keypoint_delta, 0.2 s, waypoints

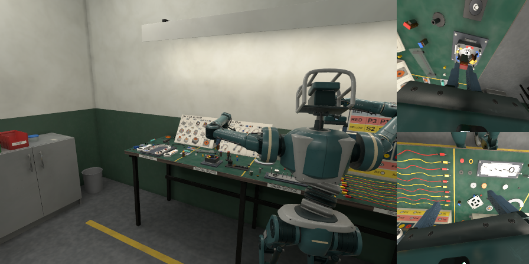R 782 303 1207, 0 100 0, -98 0 20, 110. L 155 449 1525, -22 97 15, -49 2 -87, 17. Base. Camera 611, 0 23 97, 100 -2 0

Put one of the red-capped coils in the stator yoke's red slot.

R500500500 L450502504504500506495500491 B500500500
